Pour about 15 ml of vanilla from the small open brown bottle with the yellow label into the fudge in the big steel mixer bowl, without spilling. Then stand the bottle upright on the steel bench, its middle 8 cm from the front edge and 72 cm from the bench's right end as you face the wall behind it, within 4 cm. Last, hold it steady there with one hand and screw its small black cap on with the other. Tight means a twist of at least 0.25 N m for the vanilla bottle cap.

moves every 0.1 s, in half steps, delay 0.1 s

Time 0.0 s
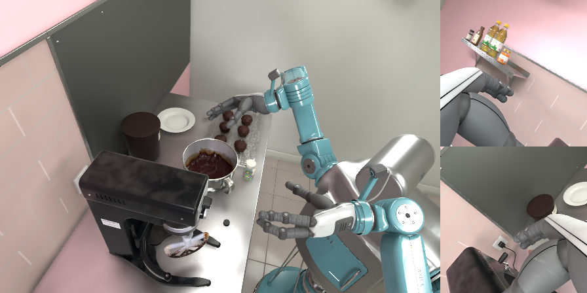C545 R513626401423533445458540582096t515488623i521606624m504606625e580632467 L541615329420524556560516578096t515512623i521394624m504394625e604650263

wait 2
R498502499494500498500
R497506495487498497500e502504504
R494510492477496493500e505510510
R494512489467494489500e505514512
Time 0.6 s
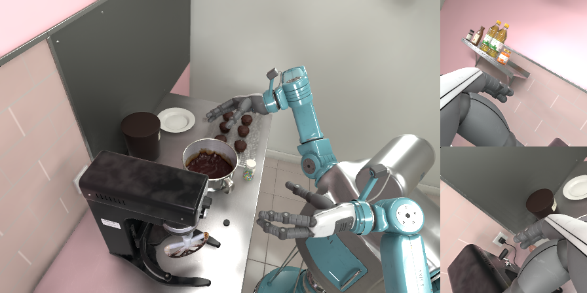C545 R512627400425530441459548577096t515488623i521606624m504606625e581633468 L541615329420524556560516578096t515512623i521394624m504394625e604650263

R493514486457494486500e504518517
R493514483447494485500e506522521
R494512479438494480500e504526522
R494506476426494475500e504530522
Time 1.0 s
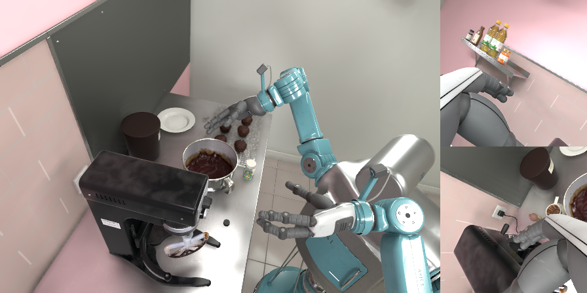C545 R511629396430513430463577551096t515488623i521606624m504606625e582637472 L541615329420524556560516578096t515512623i521394624m504394625e604650263

R493498478416494471500e506532524
R492488479406494465500e504538525
R492478485398496458500e500540524
R488466492389498453500e496546523
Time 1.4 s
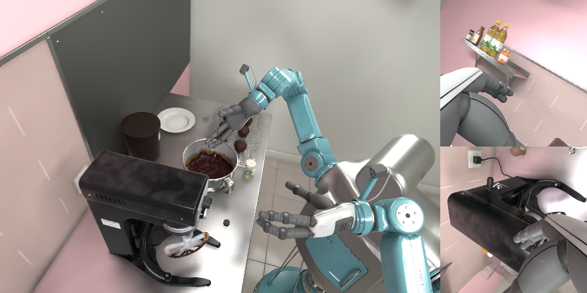C545 R509626392432482429486598488096t515488623i521606624m504606625e582645477 L541615329420524556560516578096t515512623i521394624m504394625e604650263

R480456501383498448500e494548522
R473450516377496443500e491550519
R462446534373496439500e488550516
R449450551370496433500e484552512
